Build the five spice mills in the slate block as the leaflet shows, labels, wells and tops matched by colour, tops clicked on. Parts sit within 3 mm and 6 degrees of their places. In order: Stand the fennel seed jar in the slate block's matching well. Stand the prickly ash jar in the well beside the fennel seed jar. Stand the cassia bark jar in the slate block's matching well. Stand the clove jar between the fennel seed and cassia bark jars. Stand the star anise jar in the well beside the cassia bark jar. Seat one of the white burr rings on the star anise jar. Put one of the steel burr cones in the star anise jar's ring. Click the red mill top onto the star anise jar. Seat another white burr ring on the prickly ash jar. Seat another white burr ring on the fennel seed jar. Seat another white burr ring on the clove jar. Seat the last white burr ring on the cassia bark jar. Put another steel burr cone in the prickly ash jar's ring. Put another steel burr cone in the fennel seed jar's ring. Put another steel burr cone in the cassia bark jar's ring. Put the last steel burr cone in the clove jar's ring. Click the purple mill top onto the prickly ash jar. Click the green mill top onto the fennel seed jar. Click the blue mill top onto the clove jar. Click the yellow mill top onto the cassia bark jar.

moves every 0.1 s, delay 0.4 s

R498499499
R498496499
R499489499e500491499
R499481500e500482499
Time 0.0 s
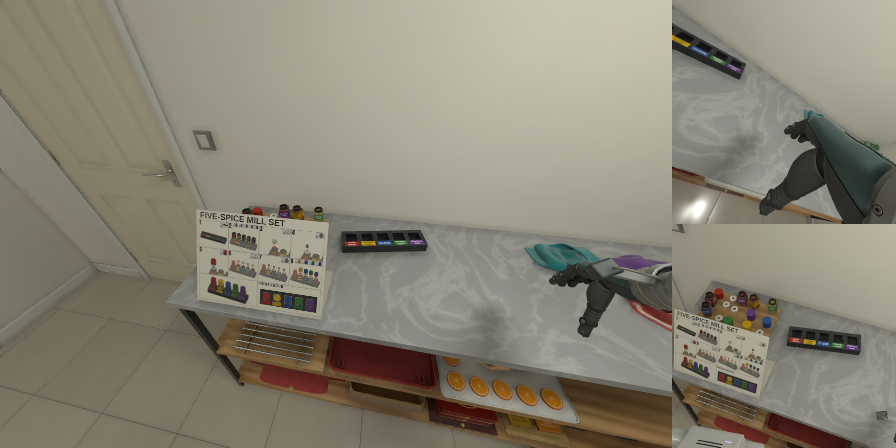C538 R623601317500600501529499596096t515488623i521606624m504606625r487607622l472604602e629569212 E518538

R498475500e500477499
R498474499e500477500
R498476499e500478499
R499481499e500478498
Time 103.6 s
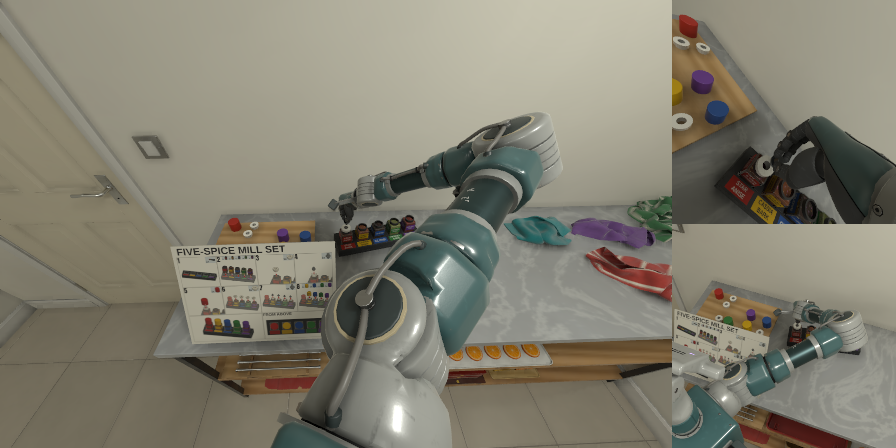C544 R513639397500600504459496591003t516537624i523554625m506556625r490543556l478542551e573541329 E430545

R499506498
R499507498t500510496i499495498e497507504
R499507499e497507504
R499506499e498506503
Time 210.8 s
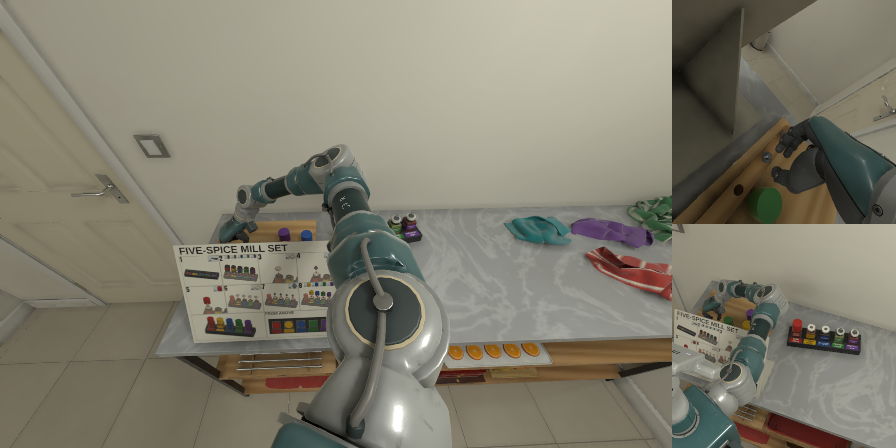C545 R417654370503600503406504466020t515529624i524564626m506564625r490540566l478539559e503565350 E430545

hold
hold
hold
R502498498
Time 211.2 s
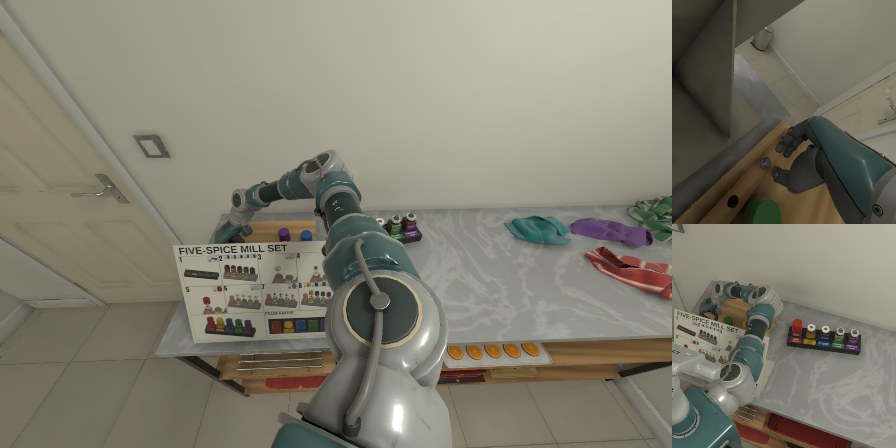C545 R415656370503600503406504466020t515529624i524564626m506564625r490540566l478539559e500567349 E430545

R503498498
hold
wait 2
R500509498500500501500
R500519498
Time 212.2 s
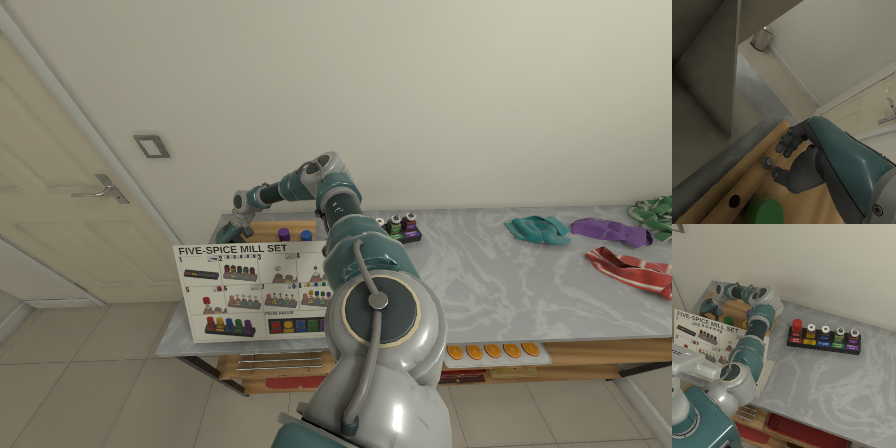C545 R415661370502600503406503466020t515529624i524564626m506564625r490540566l478539559e500569349 E430545

hold
hold
R501499498t500503500i500496500m500497500
R501500498t500505500i500494500m500495500
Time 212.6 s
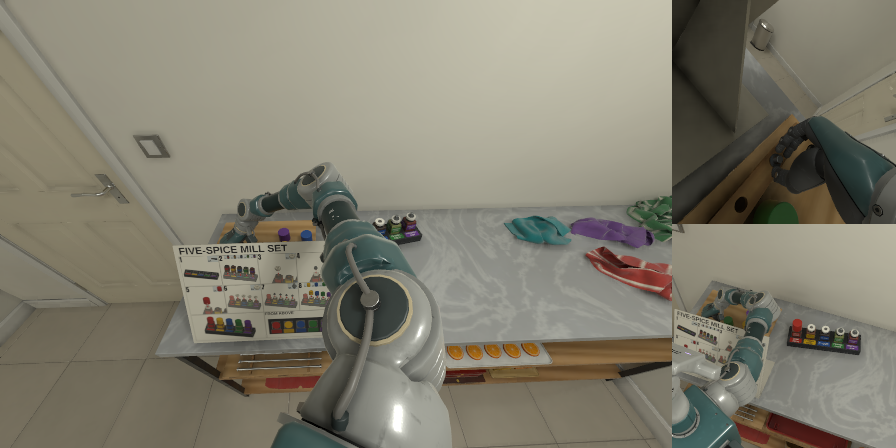C545 R415665370502600503406503466020t515529624i524564626m506564625r490540566l478539559e498573348 E430545

Rt500505500i500494500m500495500
Rt500505500i500494500m500495500
Rt500505500i500494500m500495500
Rt500503500i500498499m500495500
Rt500499500m500495500
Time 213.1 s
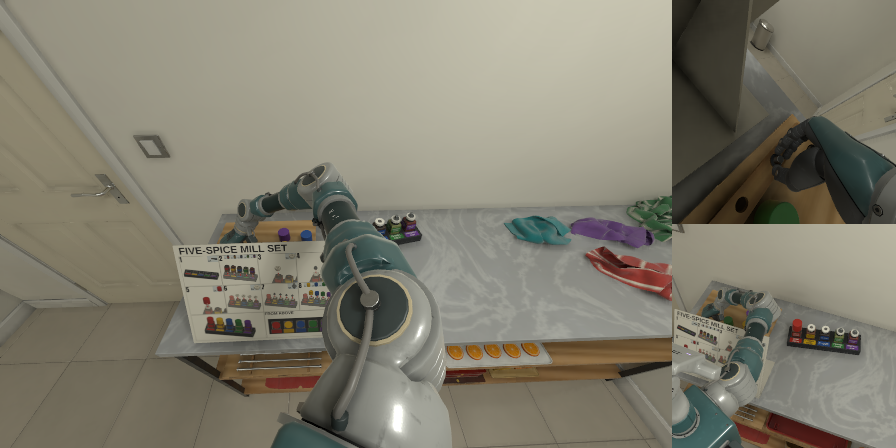C545 R416665370502600503406503466011t515534624i524559626m506560625r490540566l478539559e498573348 E430545

Rt501505498i499495498m500499499
Rt501511497i499493499m500498498r500500498l501500499
Rt501513496m500498498r500500497l501500497
Rt501511497m500496498
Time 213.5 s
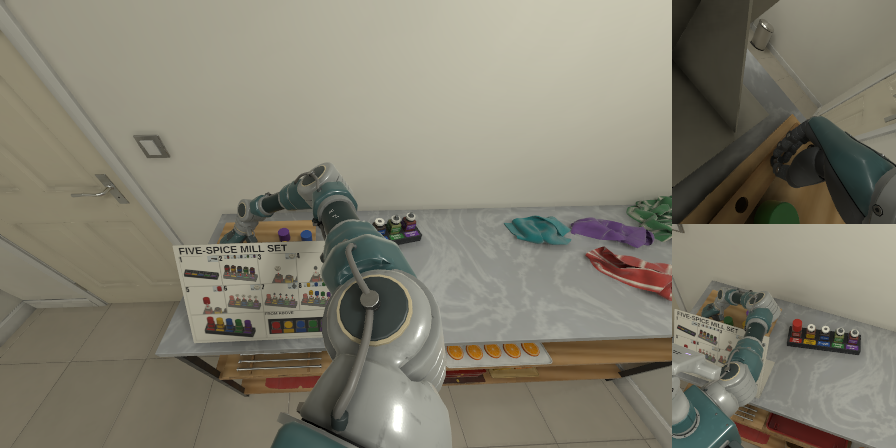C545 R415665370502600503406503466006t515535625i524556626m506555626r490540566l478539559e498573348 E430545

Ri498493498r500500497l501500497
Rr500500497
Rr500500497l500500498
R501498499
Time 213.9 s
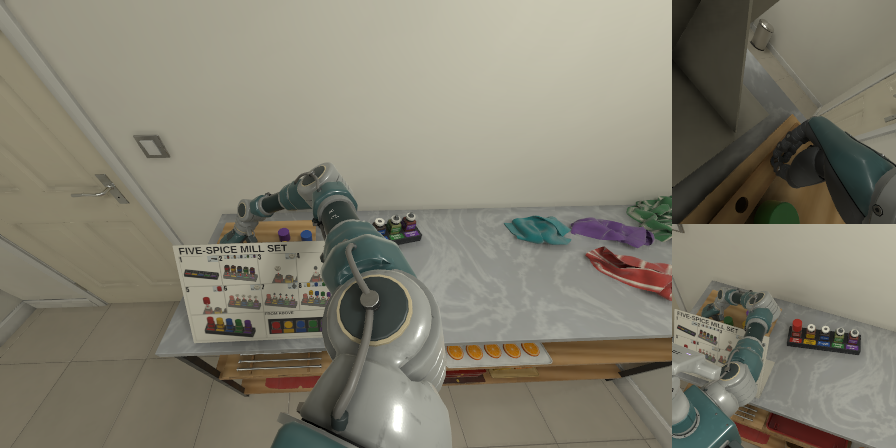C545 R415665370502600503406503466003t514537624i525555626m507556625r490540563l479539557e498573348 E430545

Rt502510497i498494497r500500497l500500498
R501497499
Rl500501498
R501497498t502511497m499495498r499501498
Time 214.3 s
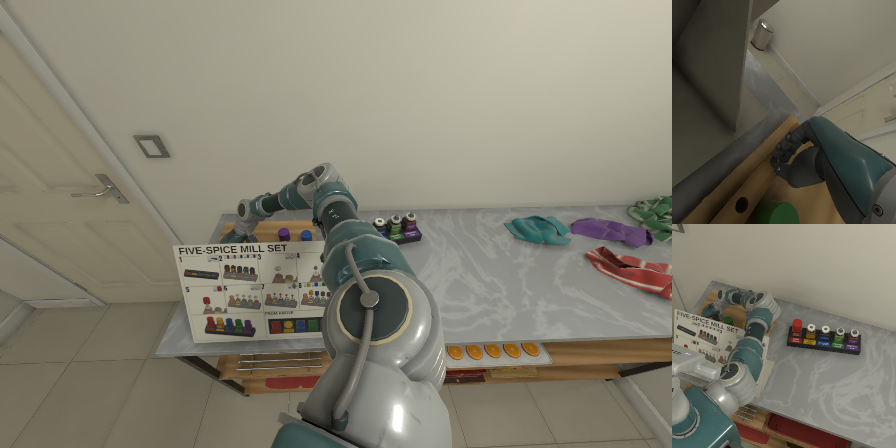C544 R415665370502600503406503466003t514537624i525554626m507556625r490540560l479539554e498573348 E430545

R500496498i498493498l500501499
R500494498r500501499l500501499
R501492498m500495497r500502499
R502484499
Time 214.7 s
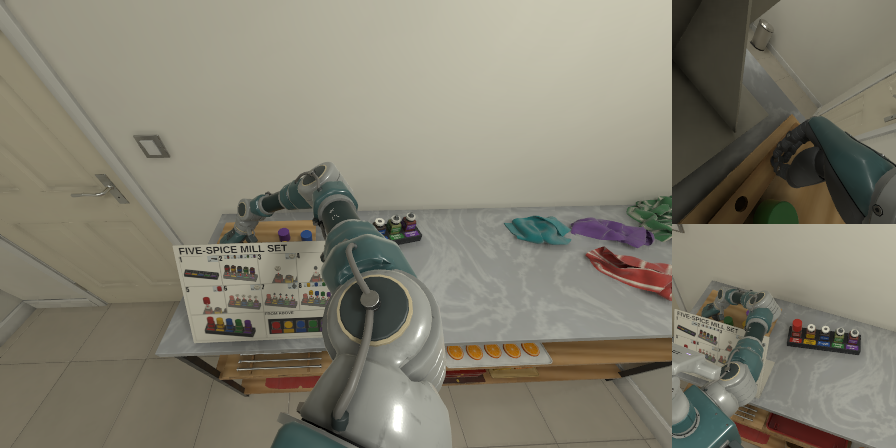C545 R416665370502600503406503466003t514537624i524555626m506556625r490540557l479540552e499573348 E430545

R502475499
R506467500
R513466502500501500500
R523474505500506500500e526482505
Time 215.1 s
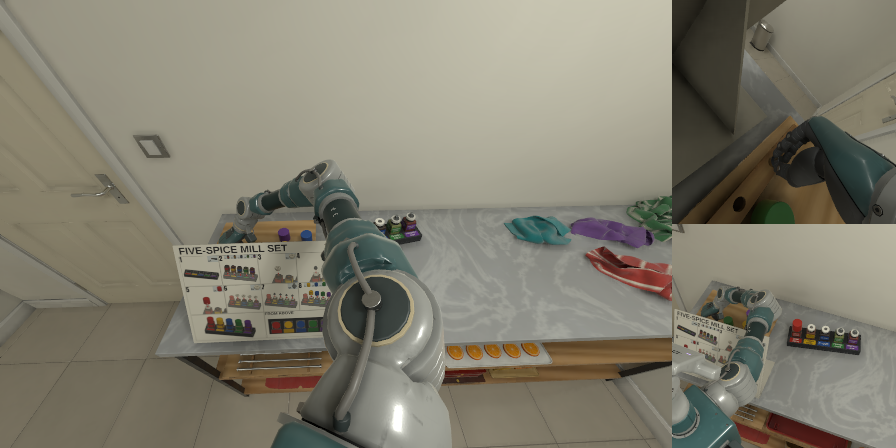C545 R416661370502600503406503466003t514537625i524555626m506555625r490542556l478541551e500571349 E430545

R532484507500512500500
R542488509500516499500
R550487511500518499500t503512496i498492497
R554487513501518500500t503513495m500494497
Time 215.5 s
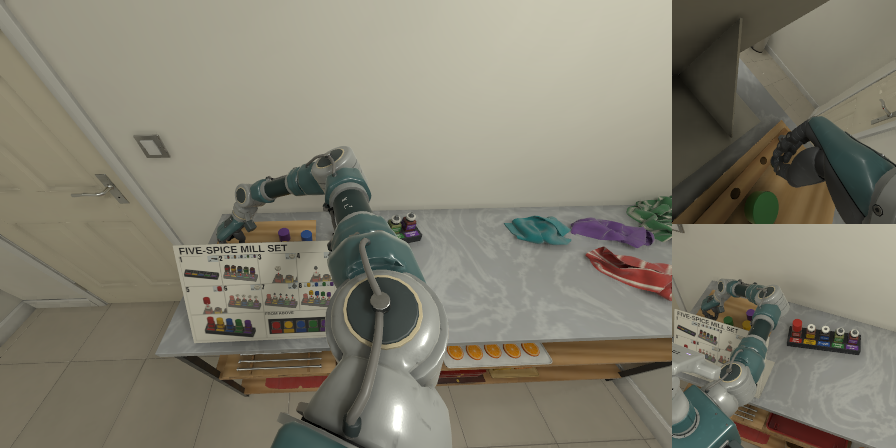C545 R423648372502600503404503472003t514537625i524555626m506555625r490543556l478541551e509563351 E430545

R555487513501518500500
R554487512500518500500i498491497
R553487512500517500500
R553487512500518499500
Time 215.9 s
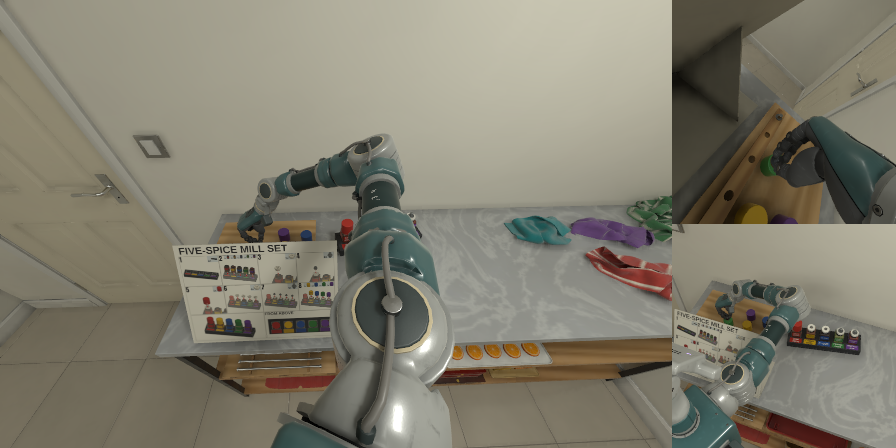C545 R443643378502600503400502497003t515537624i525555626m507555625r490543556l478541551e531558351 E430545

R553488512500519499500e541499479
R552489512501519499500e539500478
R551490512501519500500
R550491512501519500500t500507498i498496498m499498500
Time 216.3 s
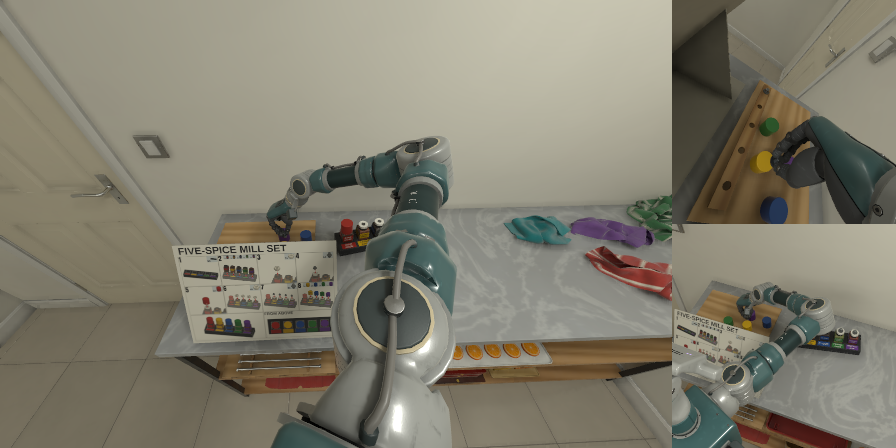C545 R463638383503600502402503520002t515537624i525554626m507555625r490543556l478541551e552556344 E430545

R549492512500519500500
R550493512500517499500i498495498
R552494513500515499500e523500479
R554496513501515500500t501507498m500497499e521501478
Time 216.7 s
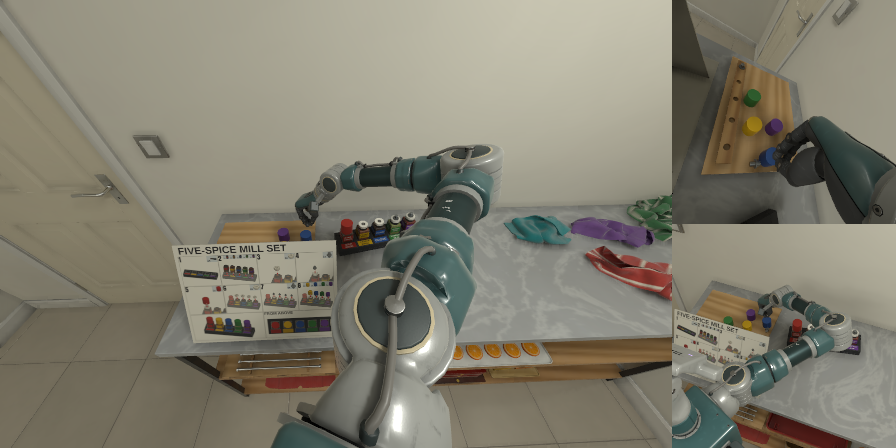C544 R488634390503600502414502550000t515543622i524551625m506552624r490543556l478541551e568555334 E430545

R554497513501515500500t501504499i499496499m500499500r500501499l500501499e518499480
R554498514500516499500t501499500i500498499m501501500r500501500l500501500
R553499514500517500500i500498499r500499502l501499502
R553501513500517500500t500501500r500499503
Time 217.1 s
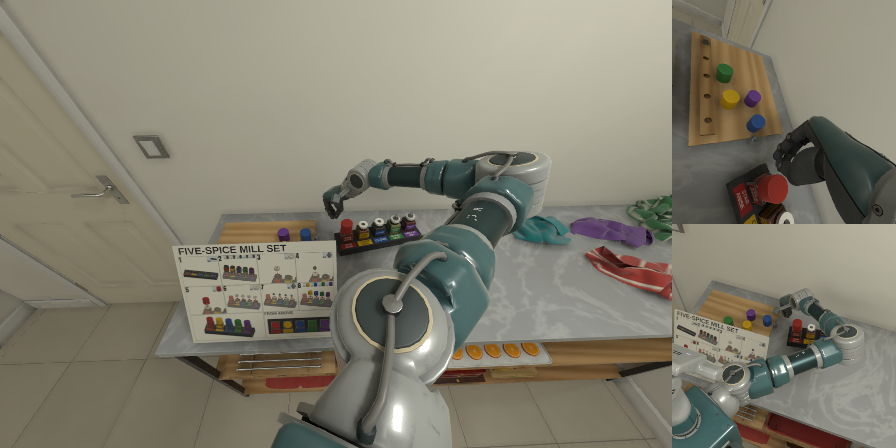C544 R510632397503600501428502569000t515544623i523551625m506551624r490543556l478541551e578554325 E430545

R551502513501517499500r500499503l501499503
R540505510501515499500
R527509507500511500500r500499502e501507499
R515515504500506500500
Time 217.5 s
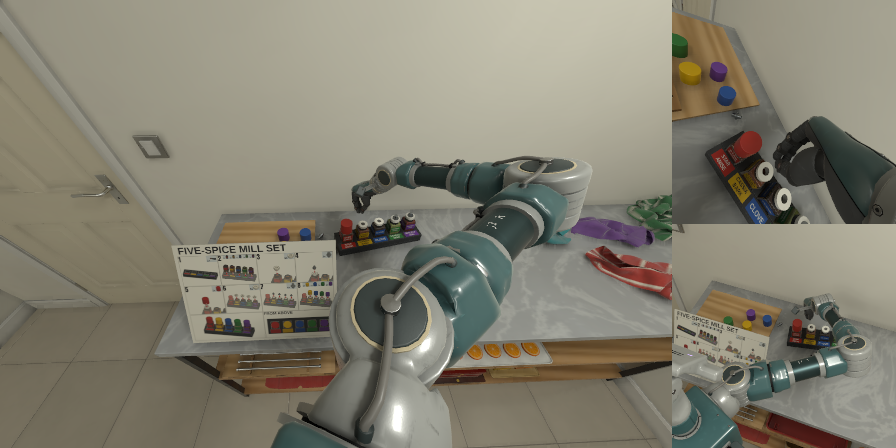C544 R531632403503600500444502583000t515542623i524551625m507552624r490542558l479541552e584552318 E430545

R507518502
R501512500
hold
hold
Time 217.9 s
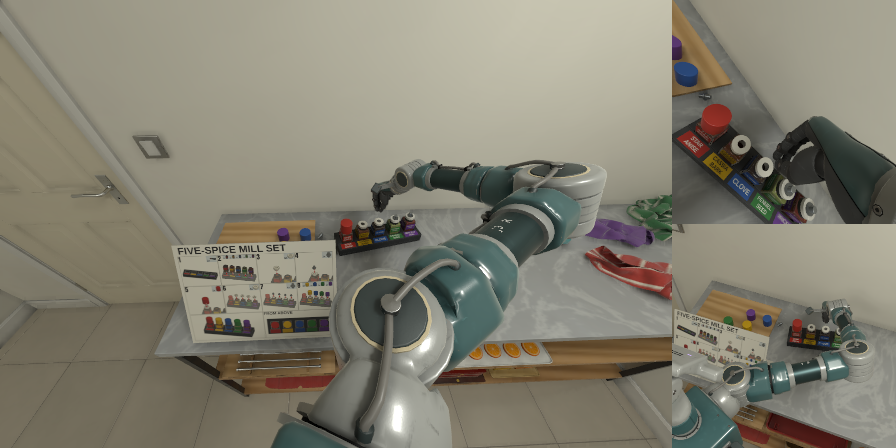C544 R545637407503600500459502591000t515542623i524551625m507553624r490541560l479541554e585554316 E430545

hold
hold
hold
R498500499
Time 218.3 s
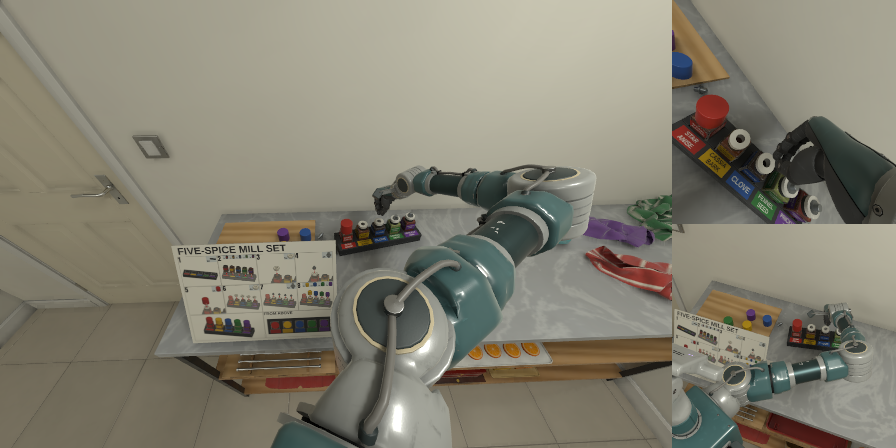C544 R545639407504600500459502591000t515542623i524551625m507553624r490541560l479541554e585555317 E430545

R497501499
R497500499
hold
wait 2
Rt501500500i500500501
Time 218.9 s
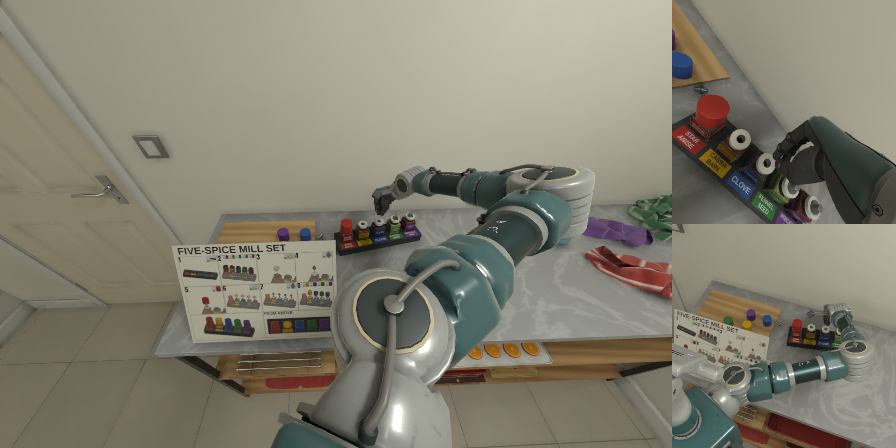C544 R545639407504600500459502591000t515542623i524551625m507553624r490541560l479541554e585555317 E430545

Rt500490502i502512503m499494494
Rt500476504i498532503m498487479r500500502l500499501
Rt500461502i495539500m499489461r500499503l501499502
Rt500460498i492540496m500498461r500499505l500499504
Rt500470496i494526495m501502478r500499503l500499504
Ri496516496m501502493r500500502l500500502
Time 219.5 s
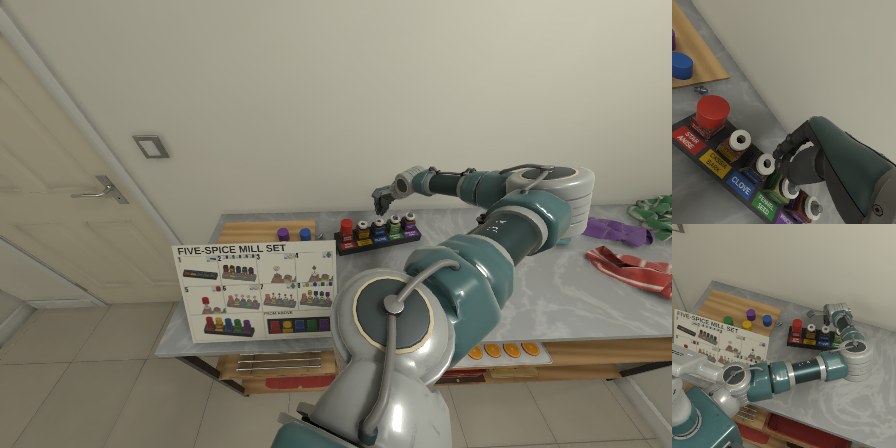C544 R545639407504600500459502591001t515537625i525558628m506548619r490541561l479541554e585555317 E430545

Rt500493498i498508497m501502497l500500501
hold
Rm500501498
hold
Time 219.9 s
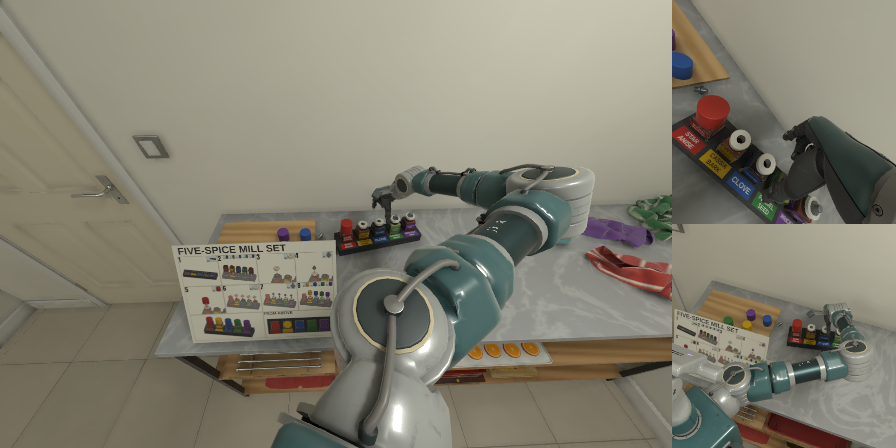C544 R545639407504600500459502591066t515490624i516601625m506542577r490540565l479539559e585555317 E430545

Rt500502501i500498501
R493497498t500511502i500487502
R484492498501499499500t500516501i500482501
R473491498502496497500t500513500i500486500
R462493498503492495500t500510500i500490500
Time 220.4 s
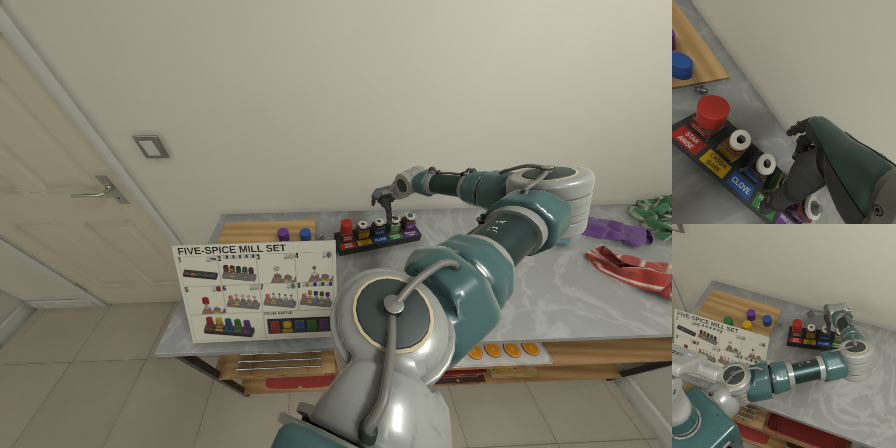C544 R545639407504600500459502591071t515488623i515605624m506543574r490540566l479539559e585555317 E430545

R454496497504489494500t500511500i500488500e486501518
R447497497504488493500t500514500i500487500e484504519
R445498497504489493500t500511500i500488500
R444499497505489494500t500509500i500496500
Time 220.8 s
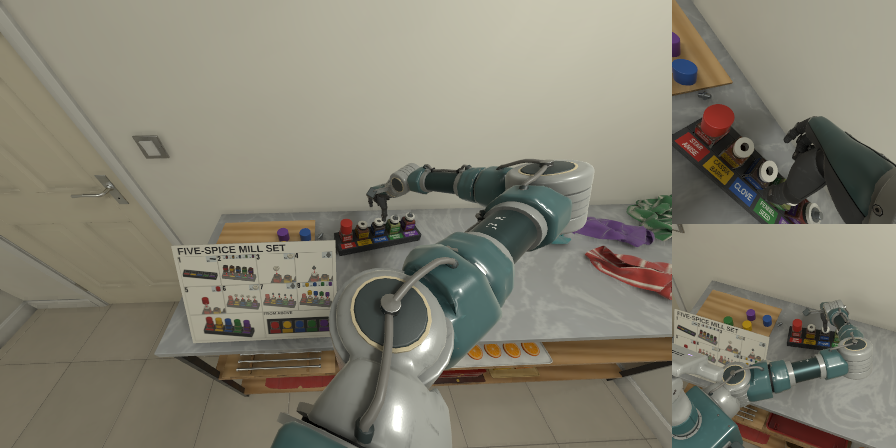C544 R535636406507600503454501589044t515505624i515586625m506543574r490540566l479539559e582552320 E430545

R444500497505489494500t500509500i500496500
R444502496504488494500t500499500i500497500
R446504496504488493500t500503499i500491499m500500498r500500499l500500499
R449507496505488493500t500500499i499500500m500501500r500500501l500500501
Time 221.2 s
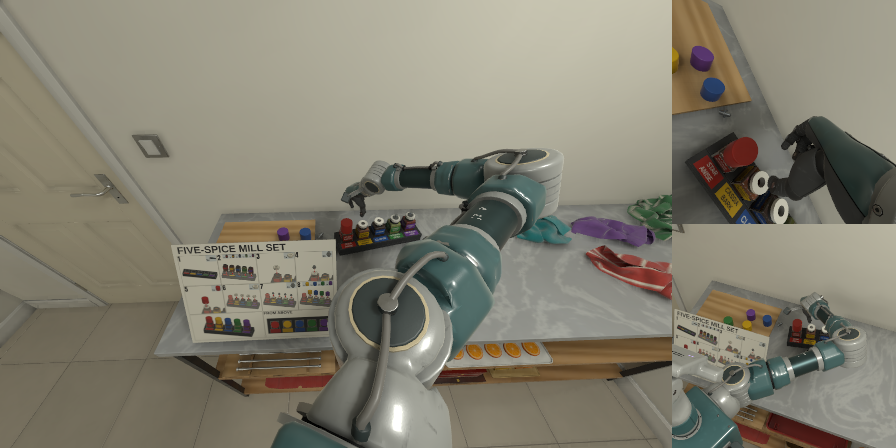C545 R513635406516598511439501580023t515519625i516572625m506543574r490540566l479539559e575552329 E430545

R460514497504491495500t500507499i500497499m500501500r499500500l501500500
R477522498t500501500i500501500m500500501r500500501l500500501
R491526499i500498500
R498526498t500504499i500493499m500500498r500501498l500500498
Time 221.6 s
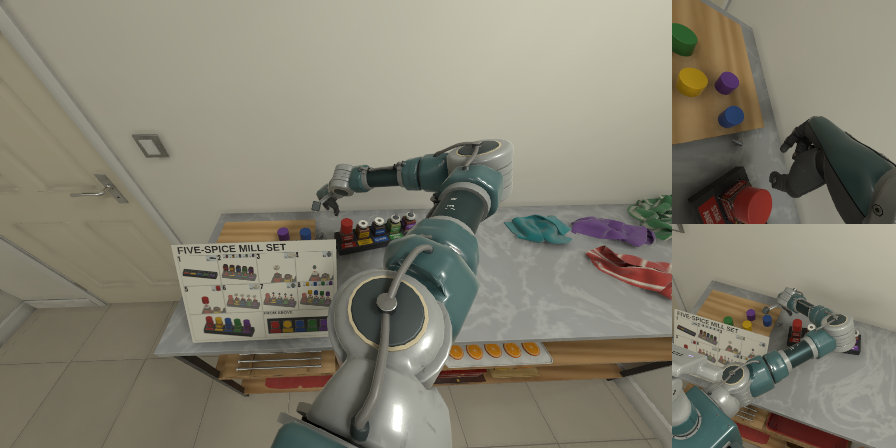C545 R490637404523595521426503568016t515524624i515566625m506543573r490540565l478539559e561554339 E430545

R501526498t501510498i501488497m500500497r500500497
R501526498t500500501i500503501m500500501r500500501l501500500
R501524498r500500502
R500521499
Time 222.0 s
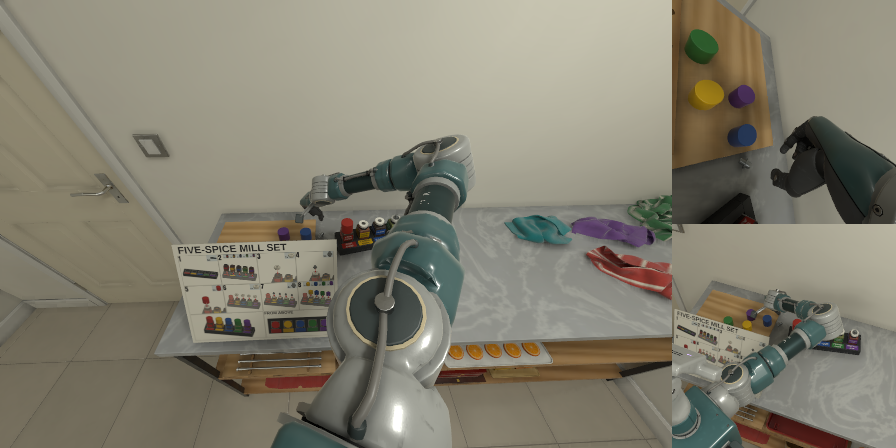C545 R484647404524594523424503565013t515526624i515565625m506544573r490540566l478539559e552555344 E430545

R501514498l500500501
R501506498t500499500
hold
hold
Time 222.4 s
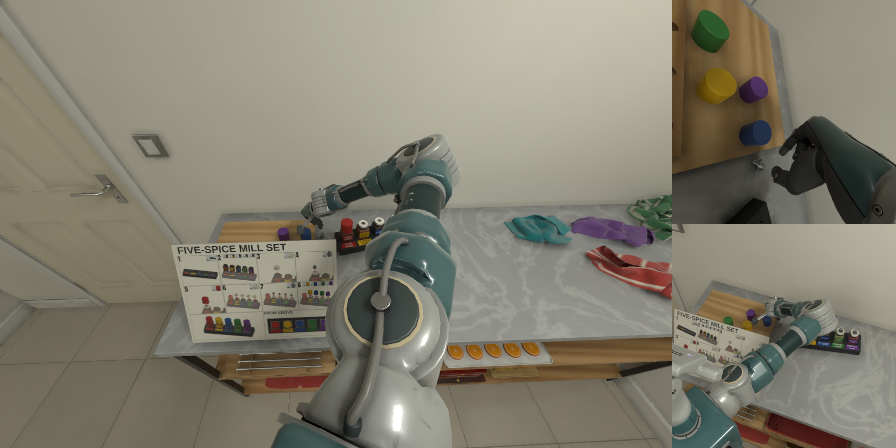C545 R484658404524594523424503565013t515527624i516567626m506544574r490540566l479539559e546557346 E430545

hold
hold
hold
R502498499
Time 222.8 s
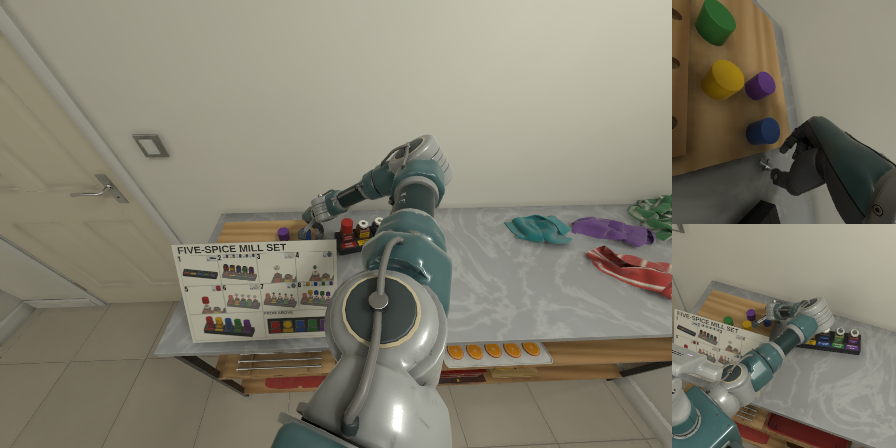C545 R484660404524594523424503565014t515526624i516567626m506544574r490540566l479539560e545557347 E430545

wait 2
R500500498
R502506500500501501500
R504513502500503501500
R504516503499503500500
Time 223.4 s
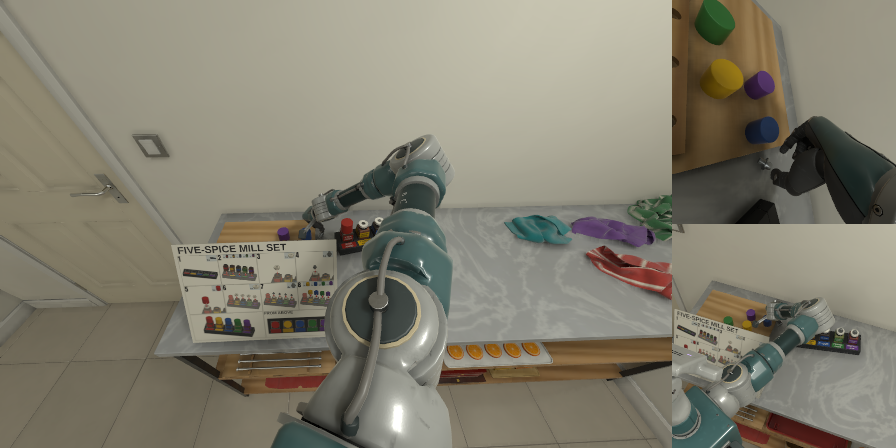C545 R484659404524594523424503565014t515526624i516567626m506544574r490540566l479539560e546557347 E430545

R503515502499502500500e483502505
R503512501
R503510500
R503509501
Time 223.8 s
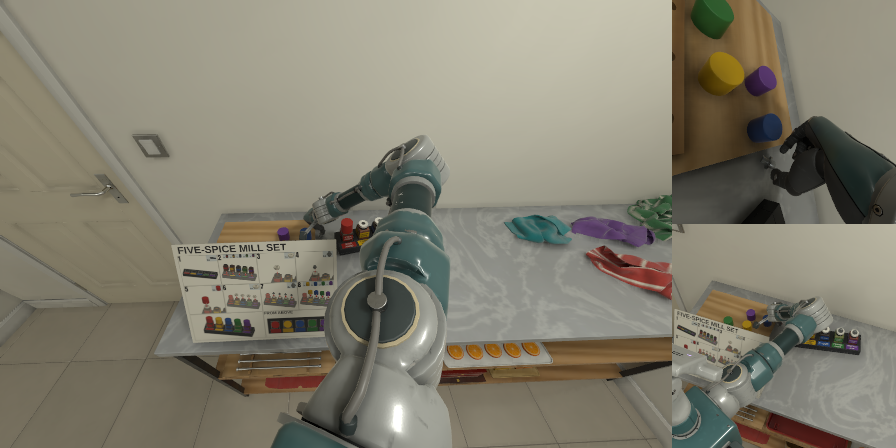C545 R485665406524595521426503568014t515526624i516567626m506544574r490540566l479539560e542559348 E430545

R503507501
R502504500
hold
hold
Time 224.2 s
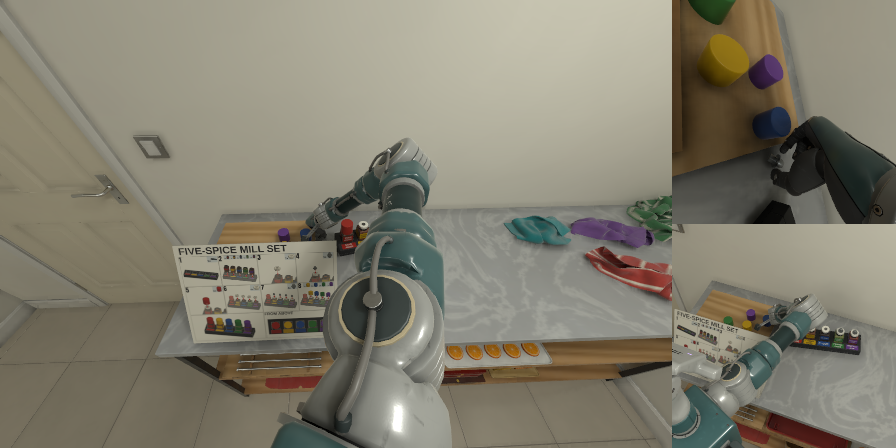C545 R486670406524595521427504568014t515526624i516567626m506544574r490540566l479539560e538560349 E430545

hold
Rt500506500i500494500
R500499498
Rt500505500i500494500
Rt500503499i500495499
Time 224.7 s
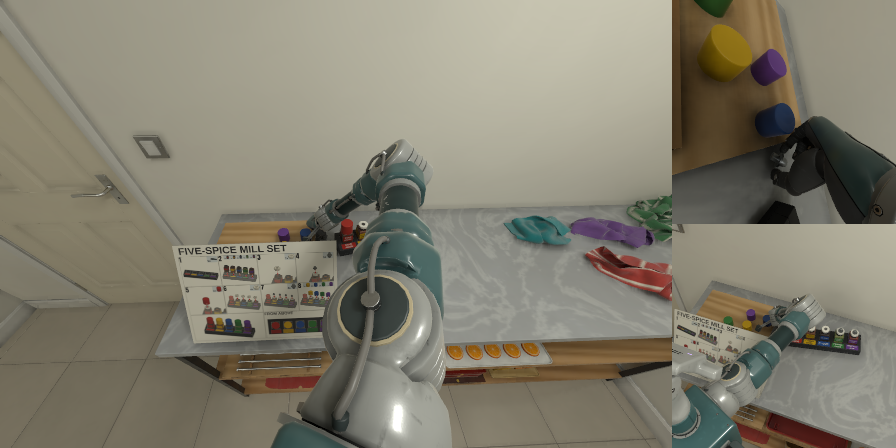C545 R487672407524595521427504568014t515526624i516567626m506544574r490540566l479539560e537561349 E430545

Rt501508498i501490497m500500498r500500498l500500498
Rt501514496i502485495m500500497r500500497
Rt501515495m500500497r500500497l501500497
R500498499t501511497m500500497r500500497
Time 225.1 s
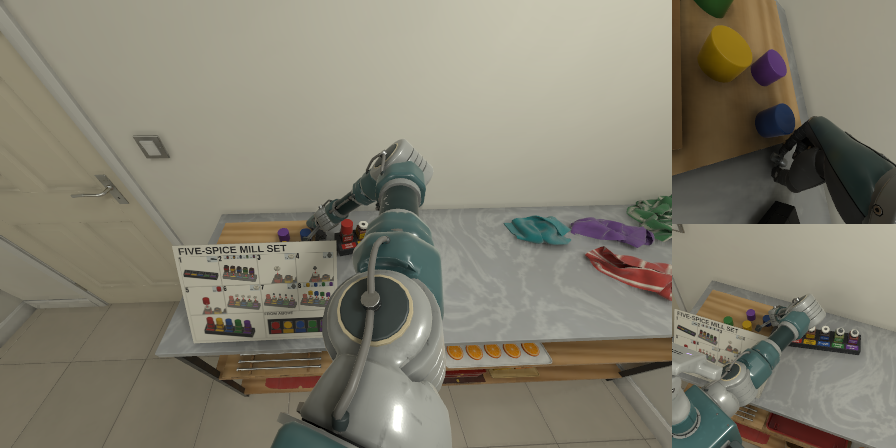C545 R487672406524595521427504568009t515529625i515563626m506544574r490540566l479539560e537561349 E430545

Rt501505499i501495499m500500497r500500497l501501497
R501497499t500503499i500497499m500500497r500500497
R501496498m500500497r500500497l500500498
R501495498t500504499m500500497r500501498l500500498
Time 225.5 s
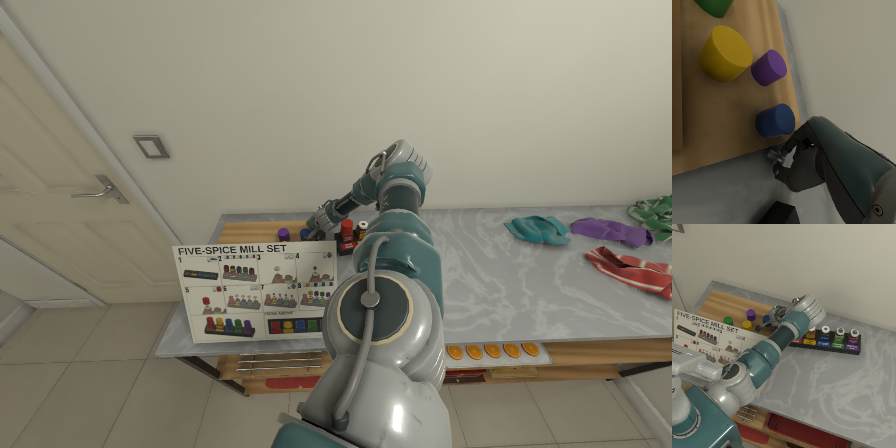C545 R486671407524595521427504568002t515534624i516558624m506544570r490540562l479539556e537561349 E430545

R501492499i501495499
R501484499
R499476499500501501500r499501499l500501499
R497475501497502503500
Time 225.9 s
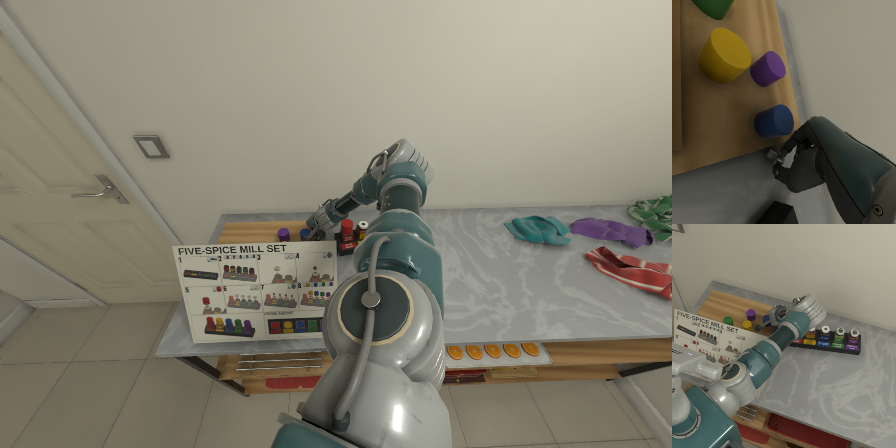C545 R487670406524595521427504568003t515533624i516558625m506544566r491541559l479540553e538560349 E430545

R495479504494502506500t500506499l500501500
R494486506491503509500
R496493505488504512500
R497496503489504512500
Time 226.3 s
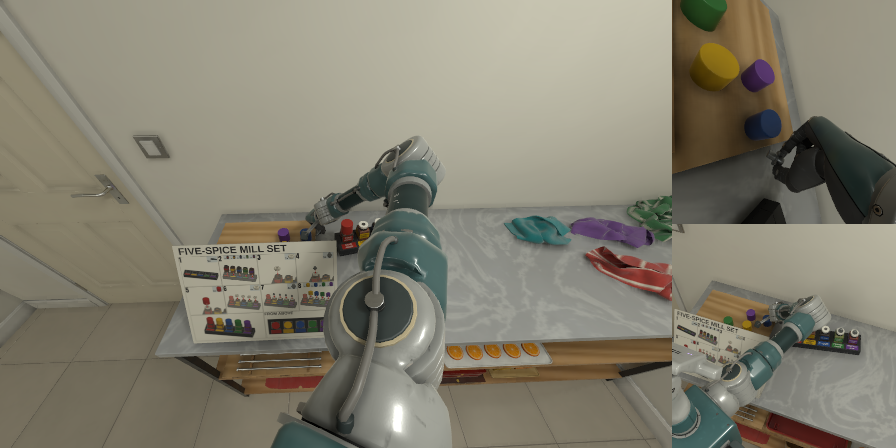C545 R486662407522596519428503569003t515533624i516558625m506544566r490542558l479541553e543558347 E430545

R497497502491504510500
R496497501491503509500
R496498501491503509500
R495498501492503509500
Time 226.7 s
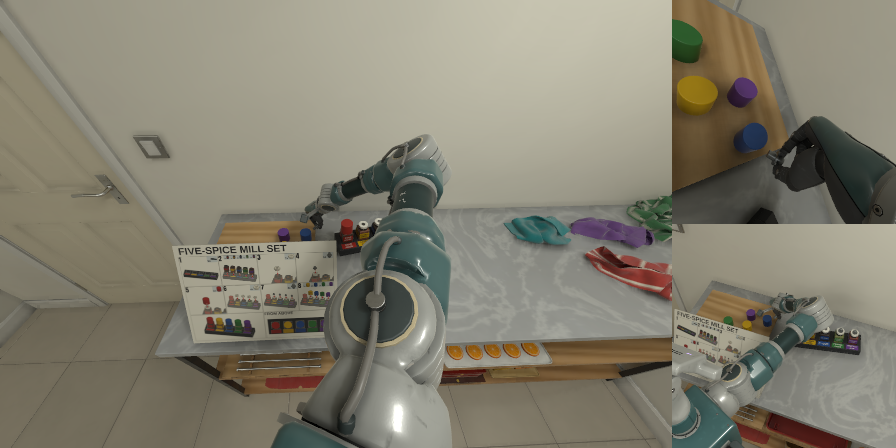C545 R483658409506600502431503573002t515533624i516558625m506544566r490542558l478541553e544557347 E430545

R494497501492503509500
R495496500494503507500
R497497499496502505500
R498498498497501504500
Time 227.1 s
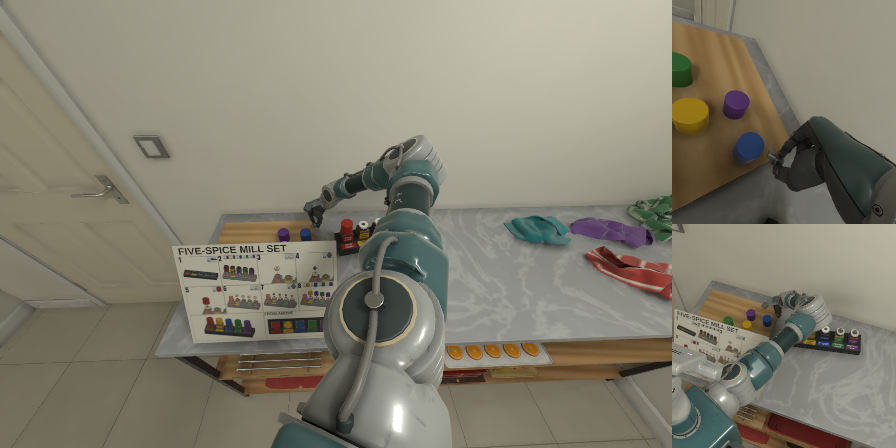C545 R481658411495600491434504575002t515533624i516558625m506544566r490542558l478541553e542558348 E430545

R498498499497501504500
R498497500497501503500t502505498
R498497500497501503500
R497497499497501503500
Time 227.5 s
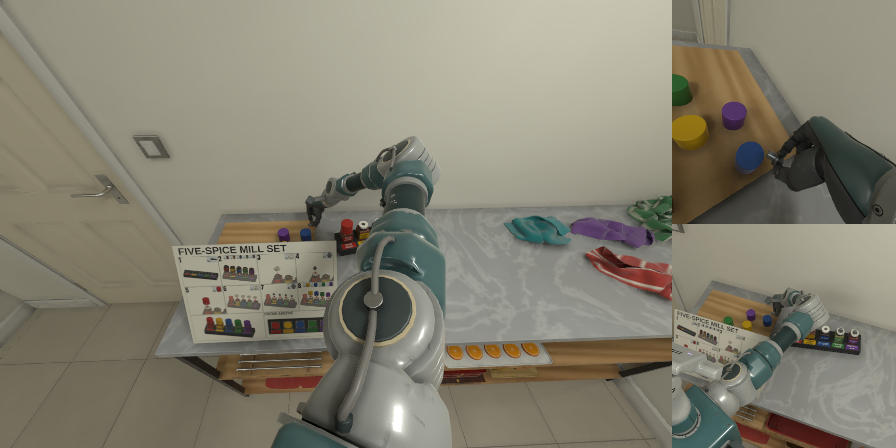C545 R480658412487598484436504577002t515533624i516558625m506544566r490542558l478541553e540559348 E430545

R498498499497502504500e495507500
R497498499497502504500
R498499500496502504500
R498498501496502504500e497514499
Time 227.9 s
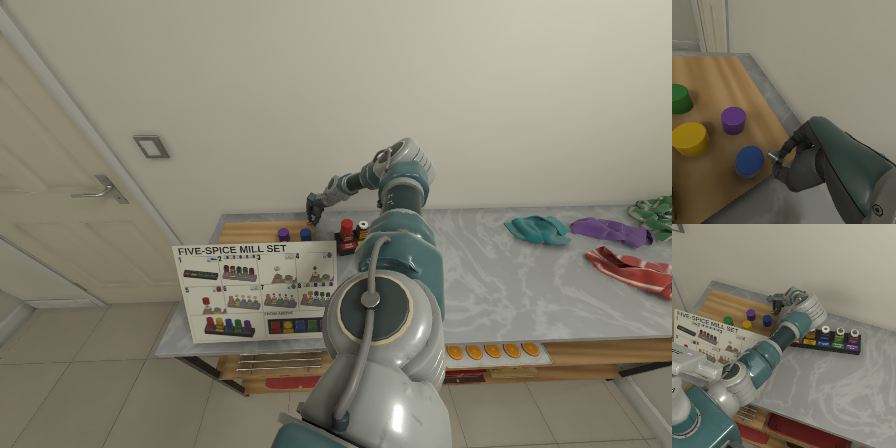C545 R478658413482596479437504578002t516533624i516558625m506544566r490542558l478541553e538560349 E430545

R501499502496502504500e500518498
R501500501496502504500
R500500501496503504500
R493499505498506504500t499505499
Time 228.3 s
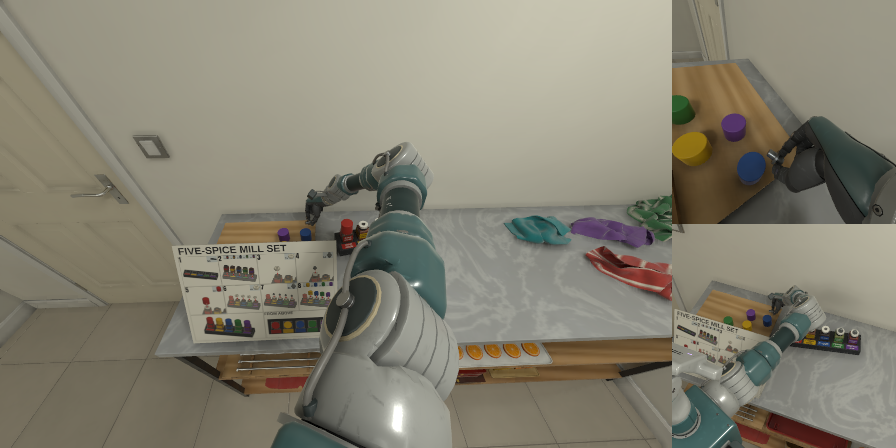C545 R477657414476594475439505579002t516533624i516558625m506544566r490542558l478541553e538563349 E430545

R484501510501512503500e494517499
R480505512502516501500e492520499
R482510511502515501500t501506499i501494498e487521500
R485513509502511501500t501507498i501492497m500501499r500501499l500500499
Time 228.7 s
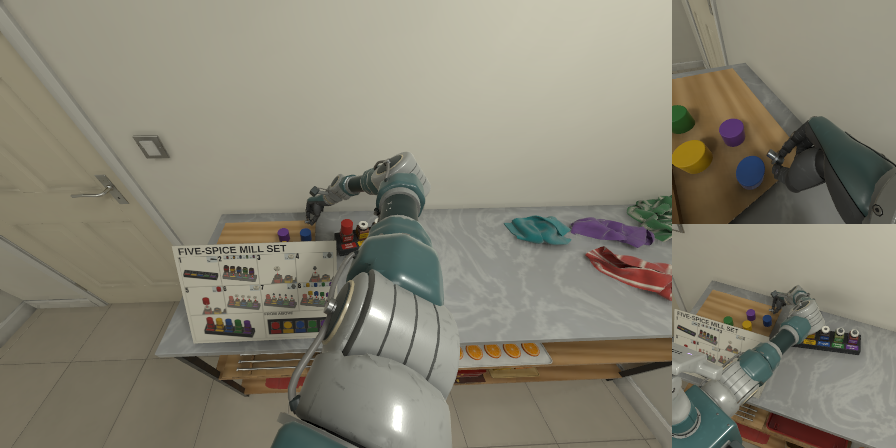C545 R475658415470591472443506582003t516533624i516558625m506544566r490542558l478541553e537568348 E430545

R491517504t501509498i501491497m500501498r500501498
R496515500t501507498i501493498
R500507499t501505499i501495499
Rr500500501
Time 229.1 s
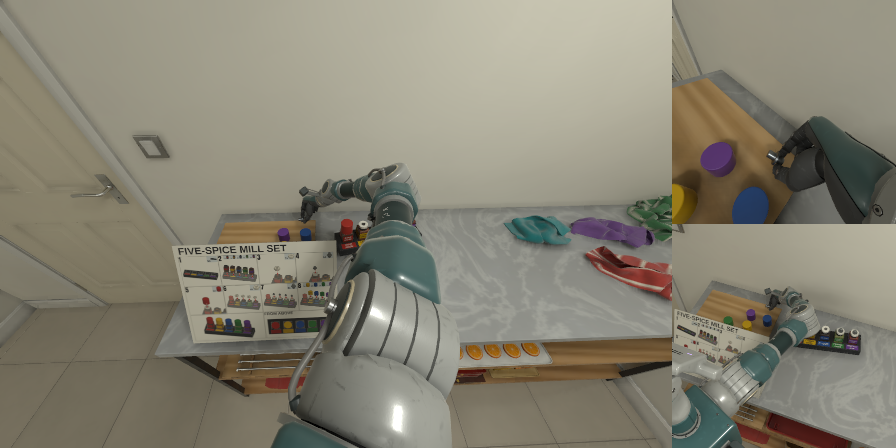C545 R467663421463591481461503592002t515533624i516557625m506545565r490542558l478541552e533575348 E430545

Rm500500501l501500501
hold
hold
hold
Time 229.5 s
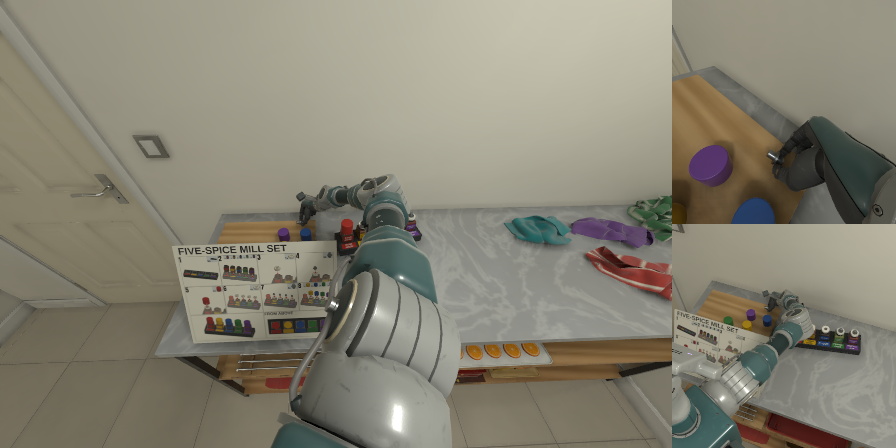C545 R466666421463591481461503592003t516533624i516558625m506545564r490543557l478541552e530579347 E430545

R500497498
hold
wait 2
R501501499499500504500
R502505500499501507500
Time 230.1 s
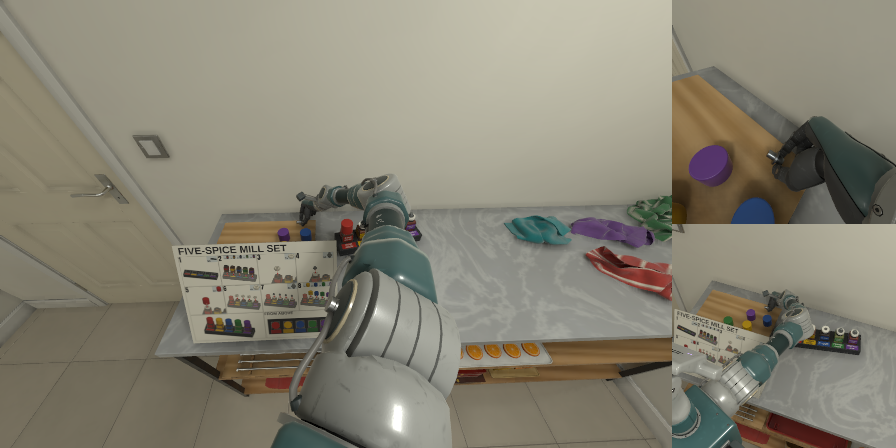C545 R466666421463591481461503592003t516533624i516558625m507545565r490543558l479541553e530579347 E430545

R503507500499501507500
R504505500499500506500
R503503499e492519494
R501503498
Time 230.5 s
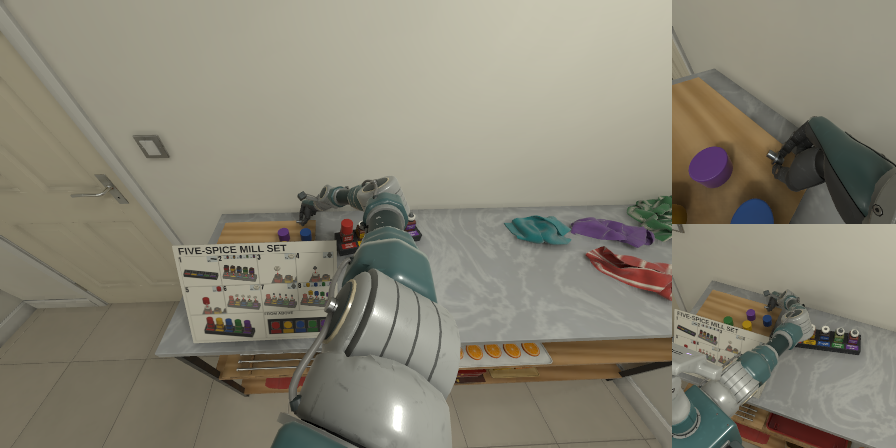C545 R466667422458589480461502592003t516533624i516558625m507545565r490543558l479541553e530582346 E430545

R501501497
hold
Rt500506498i500494497
Rt500508498i501492497
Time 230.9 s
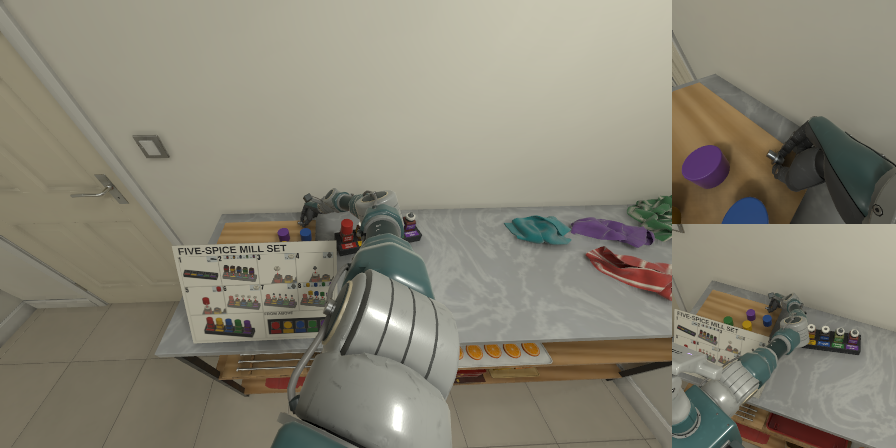C545 R467670423454586479461501592003t516533624i516558625m507545565r490543558l479541553e528588344 E430545

Rt500506498i501494498
Rt500502500i501498500
Rt500499500i500501500
Rt500498500i500501500
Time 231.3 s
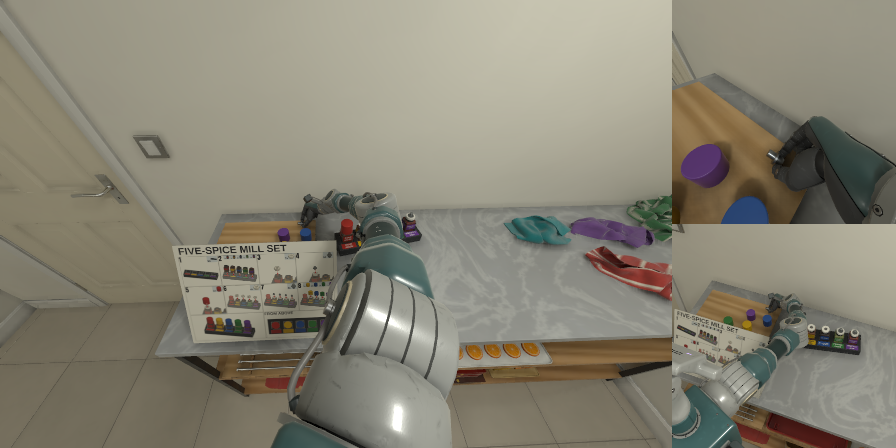C545 R467670423454586479461501592003t516533624i516557625m507545565r490543558l479541553e528588344 E430545

Rt500498500i500502500
Rt500497500i500503500
Rt500494500i499508500m500500501r500499501l500500501
Rt499492500i498510500m500499505r500500503l500499502
